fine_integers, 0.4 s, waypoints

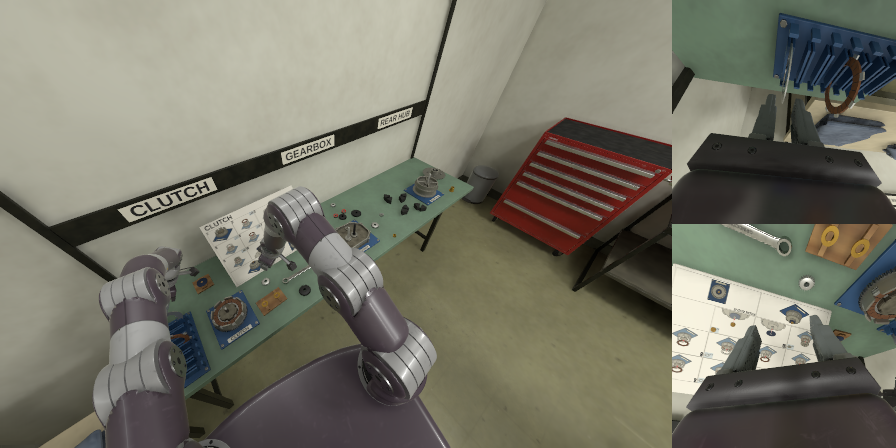R 584 -47 170, 44 11 -89, -60 78 -20, 69. L 587 342 134, -10 49 -86, -98 -18 1, 24. Base. Camera 16 -36 893, 61 -32 -72, -47 -88 0
58384,-4744,17035,-9185,25053,-636,6900,58732,34225,13369,-21135,17681,5848,2435,0,0,0

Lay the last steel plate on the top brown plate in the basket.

58369,-4723,17060,-9181,25049,-639,6900,58722,34199,9362,-21135,17678,5841,2435,9,9,-3
